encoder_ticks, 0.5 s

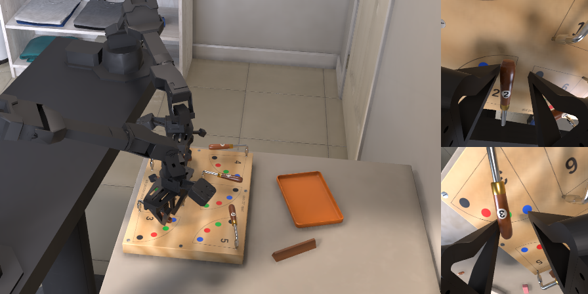R joints 36 26 92 1 63 52, 423 -205 31, -1 1 -100, 29 96 1, 40. L joints 54 48 53 0 72 -115, 398 0 25, 6 -9 -99, 19 -98 10, 40. Camera 742 -1190 1034, -16 78 -61, 97 22 3
2456,2339,3093,2055,2760,2642,40,2665,2592,2655,2049,2873,742,40

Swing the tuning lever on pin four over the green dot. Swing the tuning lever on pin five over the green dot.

2448,2327,3035,2055,2842,2733,40,2663,2566,2658,2047,2906,749,40
